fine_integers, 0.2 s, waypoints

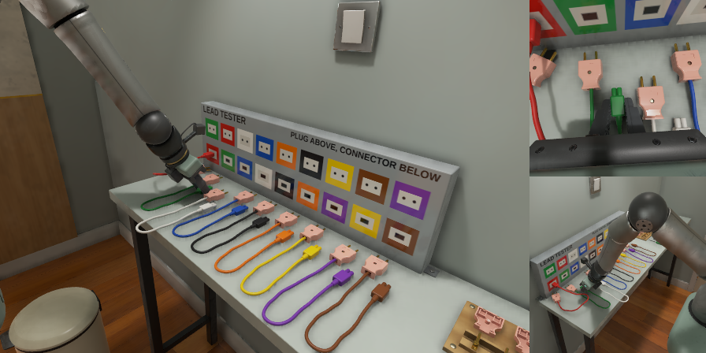R 592 109 16, 53 0 -85, 0 -100 0, 20. Camera 155 -543 403, 66 63 -41, 70 -71 4
59167,10868,1594,30167,-65,8667,1966

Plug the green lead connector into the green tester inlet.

59146,11798,1693,30392,1394,8733,0
